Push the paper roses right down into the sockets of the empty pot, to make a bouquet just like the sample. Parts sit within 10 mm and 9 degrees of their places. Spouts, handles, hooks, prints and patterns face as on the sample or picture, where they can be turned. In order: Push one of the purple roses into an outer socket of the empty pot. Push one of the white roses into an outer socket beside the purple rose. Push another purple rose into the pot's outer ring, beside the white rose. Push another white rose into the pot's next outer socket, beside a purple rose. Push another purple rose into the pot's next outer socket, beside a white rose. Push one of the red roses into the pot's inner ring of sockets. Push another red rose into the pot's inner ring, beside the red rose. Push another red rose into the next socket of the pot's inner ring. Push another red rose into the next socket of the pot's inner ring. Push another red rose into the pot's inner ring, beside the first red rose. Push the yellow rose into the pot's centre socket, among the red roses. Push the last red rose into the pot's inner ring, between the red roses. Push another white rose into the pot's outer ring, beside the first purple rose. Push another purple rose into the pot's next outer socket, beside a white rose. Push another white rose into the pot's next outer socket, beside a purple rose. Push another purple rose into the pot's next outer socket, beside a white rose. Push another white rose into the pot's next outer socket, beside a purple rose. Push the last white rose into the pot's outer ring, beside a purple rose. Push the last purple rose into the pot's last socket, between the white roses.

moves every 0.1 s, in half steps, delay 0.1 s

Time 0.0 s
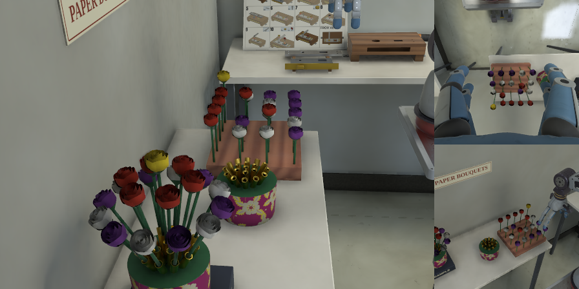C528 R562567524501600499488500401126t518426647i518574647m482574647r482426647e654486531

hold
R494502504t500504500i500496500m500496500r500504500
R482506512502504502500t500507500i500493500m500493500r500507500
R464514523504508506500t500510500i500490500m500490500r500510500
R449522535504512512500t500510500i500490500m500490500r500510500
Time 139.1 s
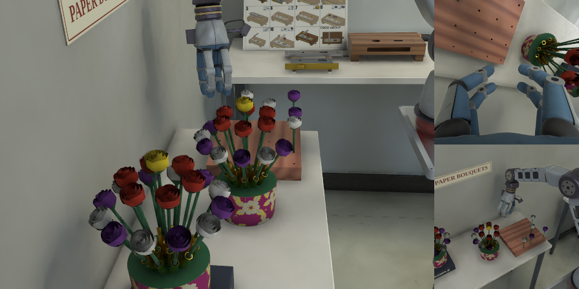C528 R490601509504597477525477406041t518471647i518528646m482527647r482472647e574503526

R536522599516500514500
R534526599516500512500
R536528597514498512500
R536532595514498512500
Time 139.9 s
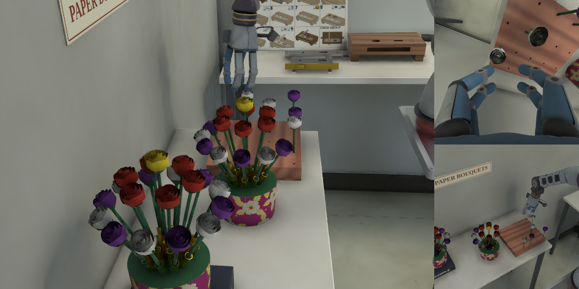C528 R504614548488599494528498404041t518471647i518528646m482527647r482472647e587495538

R504540514
R500528502
R500514500
hold
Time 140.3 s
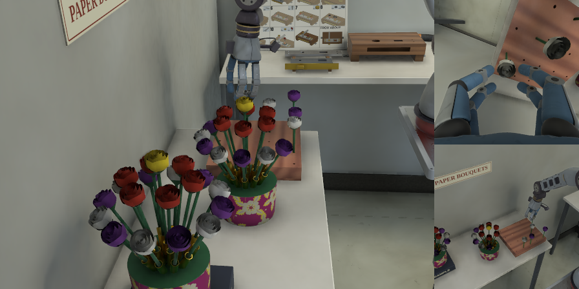C528 R505621551487599496528500404041t518471647i518528646m482527647r482472647e584497540

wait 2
R500500500t500504500i500497501m500497500r500504500
R500502500t500506500i500496501m500495500r500505500
Ri500495500m500495500r500505500
Rt500505500i500494500m500495500r500505500
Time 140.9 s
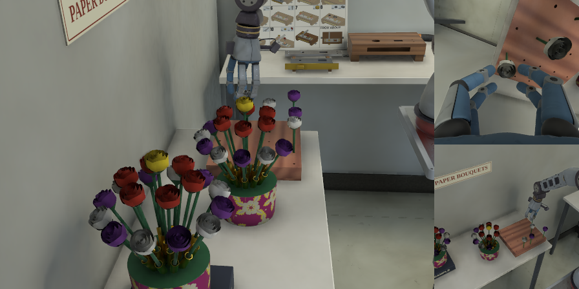C528 R505622551487599496528500404035t518475647i518526647m482525647r482475647e583497540

Rt500504499i500494499m500495499r500506499
Rt500502500i500499500m500499500r500501500
R500498498t500503499i500497499m500498499r500502499
R500494498t500506498i500491497m500493498r500506498
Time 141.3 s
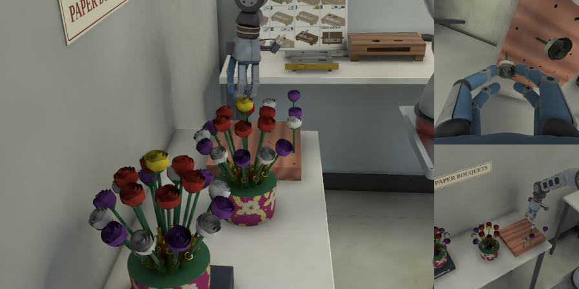C528 R505622551487599496528500404028t518479647i518522647m482520646r482480646e583497540

R502482500t500508497i500487496m500490497r500510497
R500468500i500489497m500492498r500508498
R500444496t500506498i500491497m500497499r500503499
R496428486496500498500t500504499i500494499m500502501r500498501
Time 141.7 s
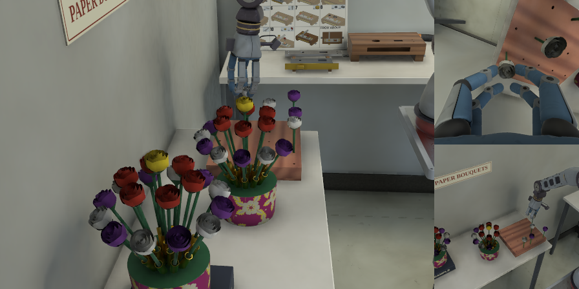C528 R505618551487599496528500404024t518480646i518520646m482512644r482488644e585496539

R487426458490500496500t500503499i500496499m500504501r500496501
R477438430484500492500t500502500i500498500m500505502r500495502
R472450411480500490500m500505501r500496501
R470460407478500490500t500501500i500499500m500504501r500497501
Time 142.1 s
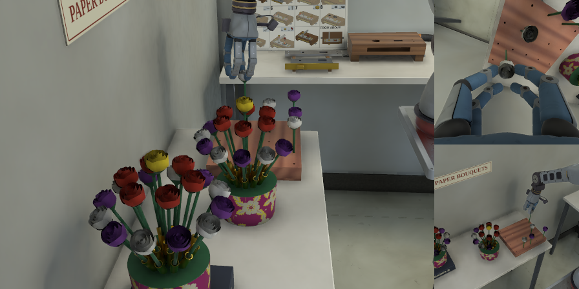C528 R503604543489599490528493404024t518480646i518520646m482515645r482485645e590494537

R470470403476500490500r500497501
R470476401474498488500
R470480401472498489500m500501501
R470484401472500489500i500499500
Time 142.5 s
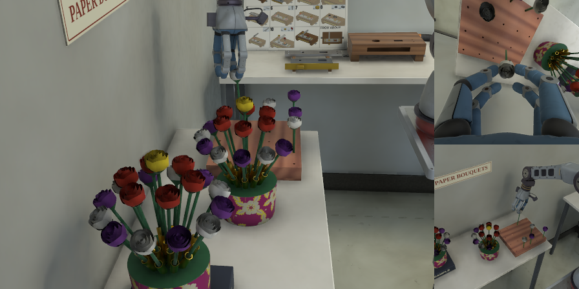C528 R497597523497597474527476407024t518480646i518520647m482518646r482481646e585496533

R472490399474500490500m500501500r500499500
R474496398476500490500
R480504408480500492500t501500500i500499499
R485514420484500494500
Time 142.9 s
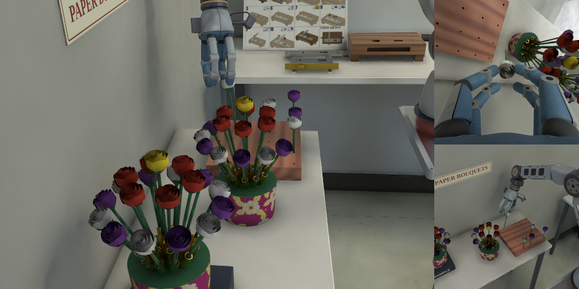C528 R491595502504590458524458413025t518480646i518521647m482519646r482480646e576501529

R495522442
R501526466494500498500
R504520484t499501500
Rt499502500i500498500m500499500r500501500
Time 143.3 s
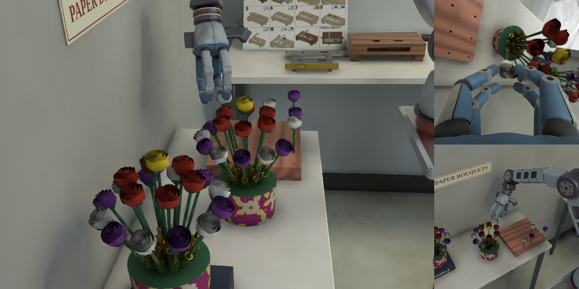C528 R490598489507587451523451416025t519480647i518521646m482520646r482480646e572504525

R500502498
hold
hold
hold
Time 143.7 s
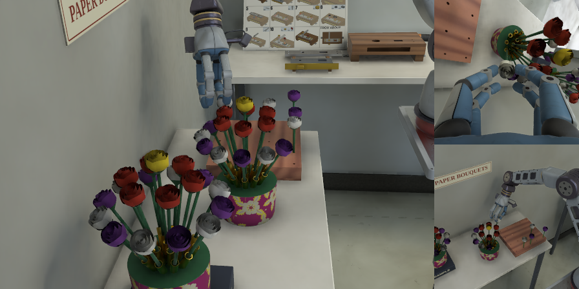C528 R490600488507587450523450416025t518480647i518521647m482519646r482481646e571504525

R498504500502500502500
R494506498504500502500t500501499m500501500
R496508496r500499500
R500510496
R502510494
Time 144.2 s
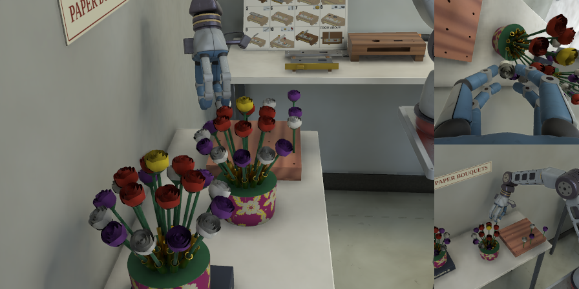C528 R489601488506587452523452415025t518480646i518521647m482519646r482481646e571505524

R502510494
hold
R502504498m500499500r500501500
hold
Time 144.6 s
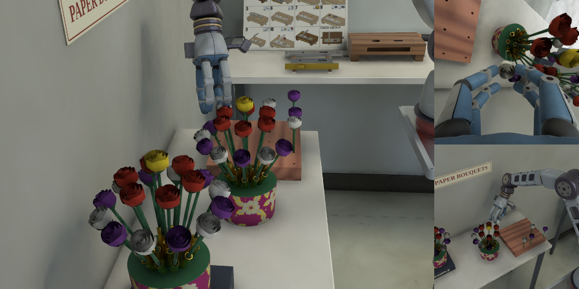C528 R489603487506587452523452415025t518480646i518521647m482520646r482480646e570505524

Ri500497499
Ri500498499
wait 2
R498496502m500501500
R498490506i500499500r500499500
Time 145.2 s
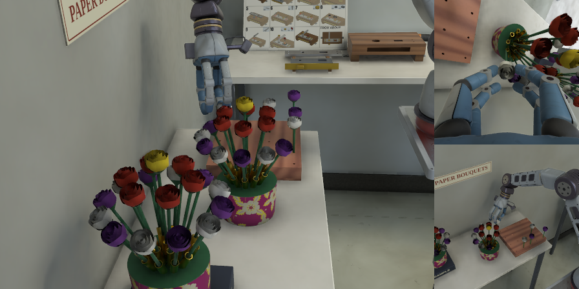C528 R490603487506587452523452415024t518480646i518521646m482519646r482481646e570505524

R500486508
R502488506i500498500
R502492504i500497499m500498500r500501500
Rt500502500i500496499r500502499
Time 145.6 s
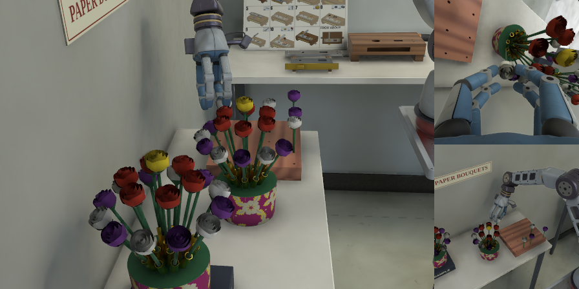C528 R490601488506587452523452415025t518480646i518521647m482519646r482480646e571504524

hold
Ri500498500r500501500
hold
Rm500501500r500499500
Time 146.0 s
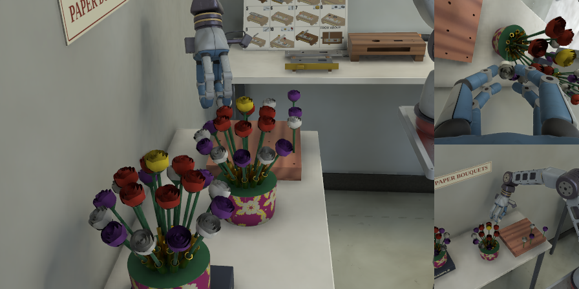C528 R490600488506587452523452415024t518480647i518520647m482518646r482482646e571504525

Rt500501499r500499500
Ri500498499
Rm500501500
R498502498498500498500t500501500i500499499
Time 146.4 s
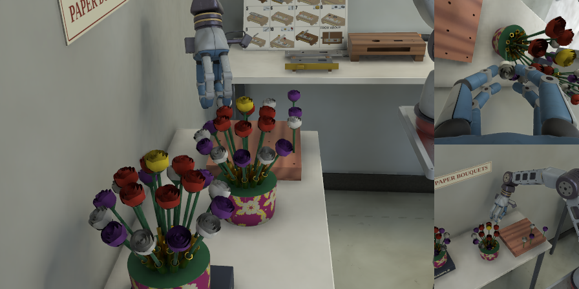C528 R490600488506587452523452415024t518480646i518520647m482518646r482481646e571504525

R498506496498500496500
R498510496t500502500i500497499m500499500r500501500
R500510494
R502510494
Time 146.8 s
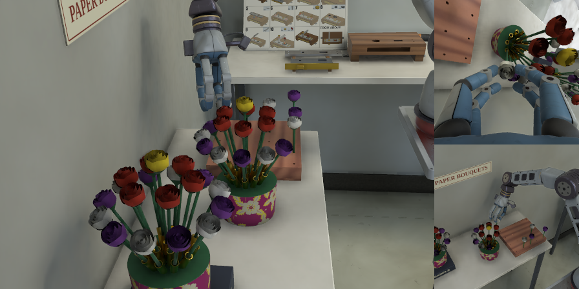C528 R489602487507587451522451416024t518480647i518520646m482519646r482482646e570505524

R502510494i500498500
Rt500501500m500501500r500499500
R502504498i500499500
hold
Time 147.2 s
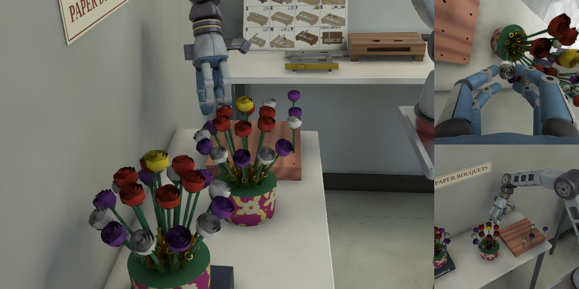C528 R490603486507587451522451416024t518480647i518521647m482518646r482482646e570506524

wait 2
R500502500t500504498i500494498m500496499r500504499
R500502498t500508497i500489496m500491497r500509497
R500504498t500509496i500486495m500488496r500511496
R502506496t500509497i500487496
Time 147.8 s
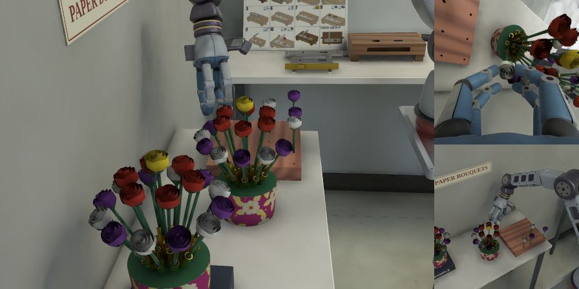C528 R490604486507587451522451416023t518481646i518520646m482515645r482485645e570506524

R502508496i500487496
R502506496r500502500
R500504498
hold
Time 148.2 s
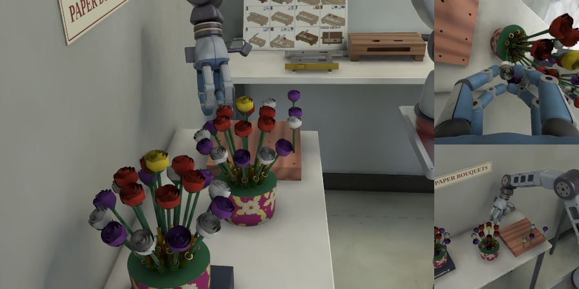C528 R490605486507587451522451416019t518483646i518518645m482507642r482492642e569506524

hold
Rt500504499i500495499
R500500500t500499500i500501500m500499500r500500499
R500498502m500501500r500499500
R498492506t500499500i500501500
R494480516t500499500i500501500m500502500r500498500
R489470530t500499500i500501500m500502500
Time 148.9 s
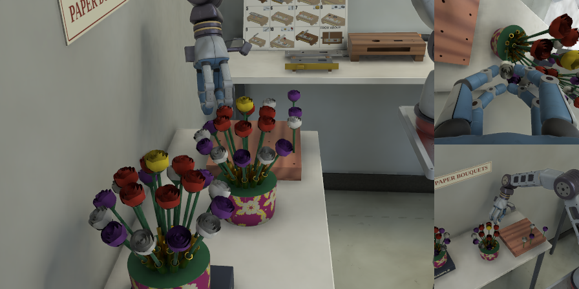C528 R490604486508587451522451416022t518481646i518519646m482508642r482492642e569506524

R487480542t500495500i500505500m500506501r500494501
R485498544t500491500i500509500m500515503r500486503
R492514526m500516503r500485503
R498520506t500496501i500504501m500513503r500488503
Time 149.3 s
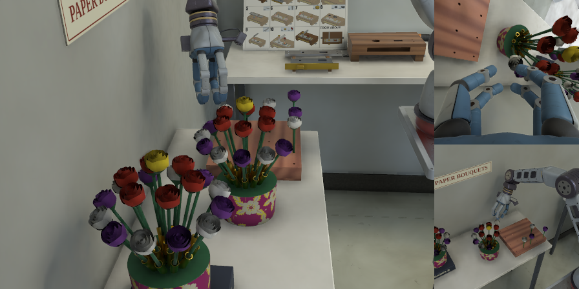C528 R487601494507587451522451416035t518474646i518525646m482517644r482483644e569506527

R504522492r500493502
R506522488m500504501r500496501
R506524486i500501501
R506526486i500502501
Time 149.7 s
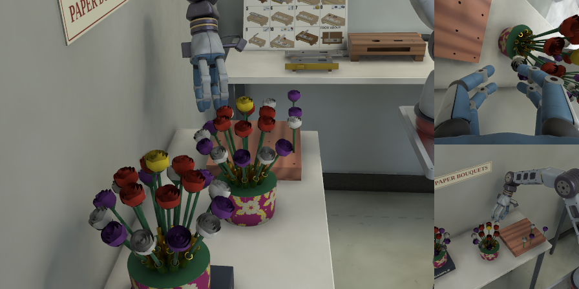C528 R488605493508587451522451416038t518472647i518526646m482527646r482473646e568507527

R504522490i500503501r500499500
R504516492
Ri500504501
R502508496
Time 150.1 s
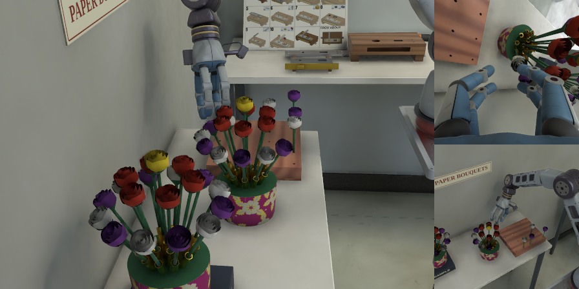C528 R489608492508587451522450416038t518472647i518526646m482528646r482472646e567508526

Ri500504501
hold
R500502500i500504502
R500494508
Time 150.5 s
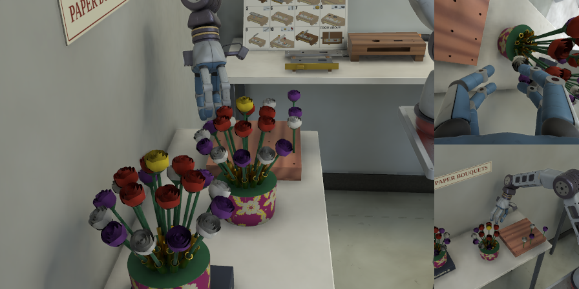C528 R489608491508587451522450416040t518472647i518528646m482528646r482472646e567508526

R504482520504500502500
R521476542508502504500i500499500
R541476563512506504500i500497499
R557484579516510506500
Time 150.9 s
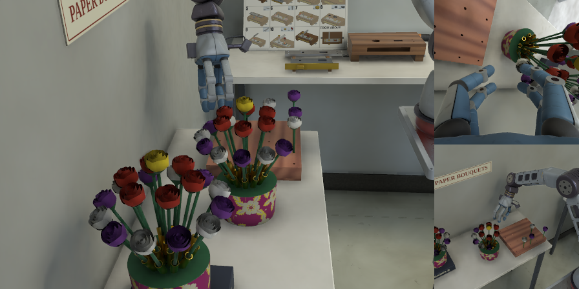C528 R491605497506588454522454414043t518472647i518531648m482528646r482472646e570505527

R566494583518510506500
R570502585522510506500
R572506583524512506500
R574508581526514508500
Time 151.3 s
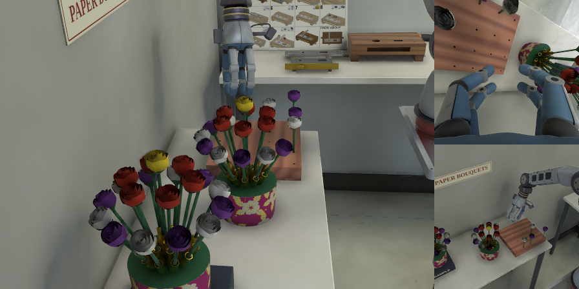C528 R505604515499594466517466407041t518472647i518529647m482528646r482472646e584496532

R574514581526514508500
R573518579526512508500
R573522579524512506500
R573526577522512506500
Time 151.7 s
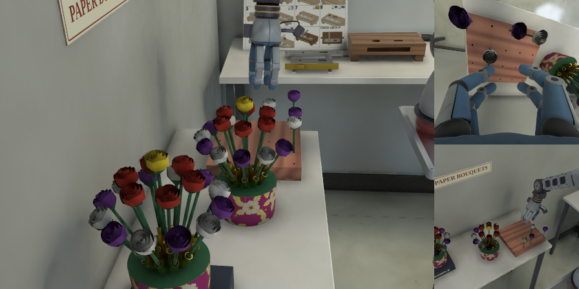C528 R520607532491598483510484402041t518472647i518529647m482528646r482472646e599490533

R571532575522510506500
R561540563518508504500
R549546551514506504500
R529548529508504502500
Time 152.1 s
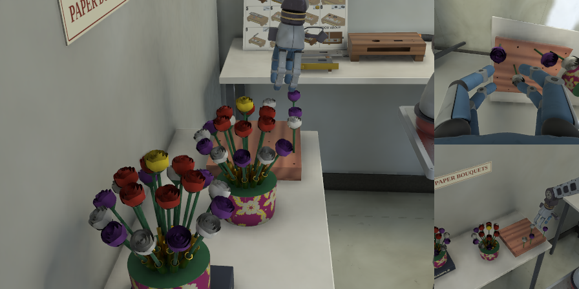C528 R533614546487599497503497400041t518472647i518529647m482528646r482472646e609487534

R510540512
R500528502
R500512500
hold
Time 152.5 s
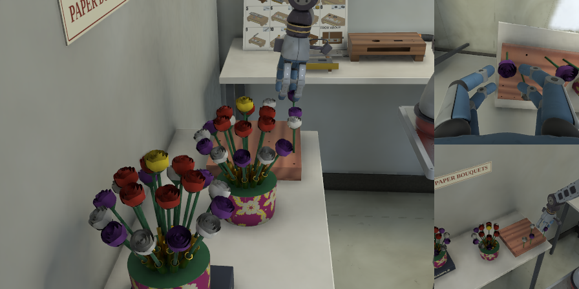C528 R536621549486599499502500400041t518472647i518529647m482528646r482472646e606488536

hold
R500500500
hold
Rt500502500i500498500m500499500r500501500
R498500498t500506500i500495500m500496500r500505500
R496502498i500495500
Rt500505500i500495500m500496500r500505500
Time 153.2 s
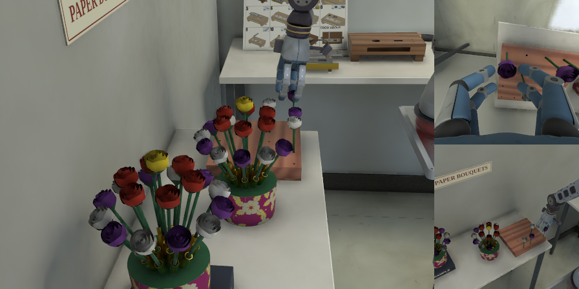C528 R535621549486599499502500400036t518474647i518527647m482527646r482473646e605488536

Ri500496500m500496500r500504500
Rt500504499i500495499m500496499r500504499
R500498498t500507498i500490497m500492498r500509498
Rt500510496i500486495m500488496r500512496
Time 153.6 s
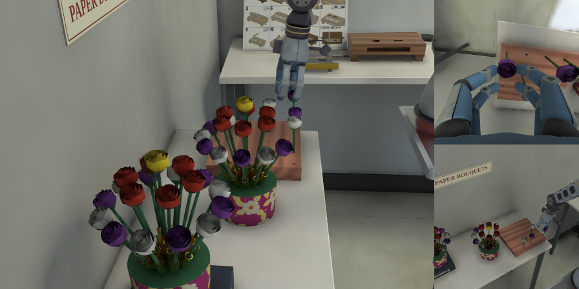C528 R535622549486599499502500400028t518479647i518523647m482522646r482479646e605488536

R500494500i500488496m500491497r500509497
R500482502t500508498i500489497m500496499r500504499
R500464500t500505499i500492498m500502501r500498501
R496438492498504500500t500503500i500495499m500505502r500495502
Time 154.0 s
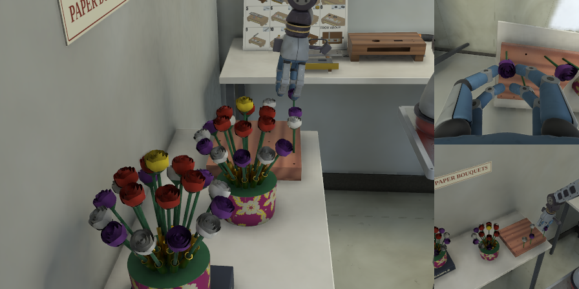C528 R535620549486599499502500400023t518481646i518521646m482512643r482489643e606488536

R488420480496508498500i500496499m500506502r500494502
R473424456488514496500t500502500i500497500m500505502r500495502
R457440433482522496500i500498499m500504501r500496501
R449454421476528494500t500501500i500498500m500503501r500497501
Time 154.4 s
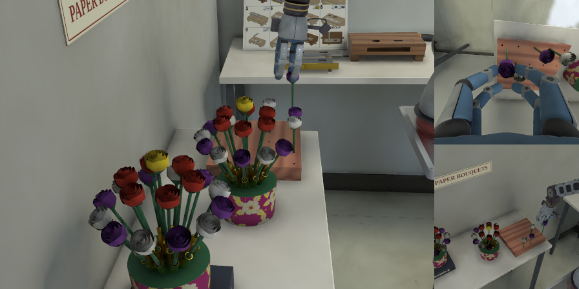C528 R532606544487599497497496400023t518481647i518521646m482517645r482484645e614486533

R450464419474528494500
R453474423474530494500i500499500
R455480425474530496500m500501500r500499500
R455484427474530496500
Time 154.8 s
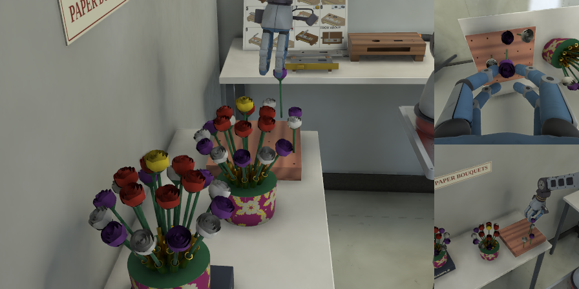C528 R522598528489598483476480405024t518481647i518521647m482520646r482481646e610486532

R455488425474530496500m500501500r500499500
R454492419474530494500t501501499r500499500
R452496413474528494500
R454504415478526496500
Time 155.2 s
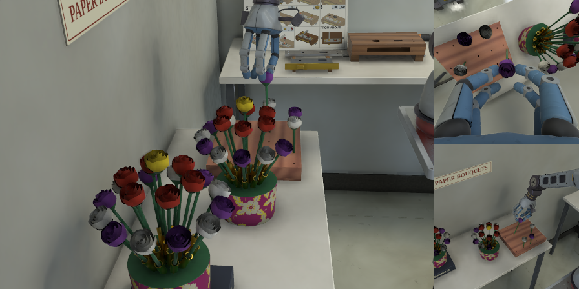C528 R513595512487594469456466417024t518481647i518521647m482521646r482480646e603488530

R461514421482520498500
R475524440488514498500
R487528462492508500500
R496520482
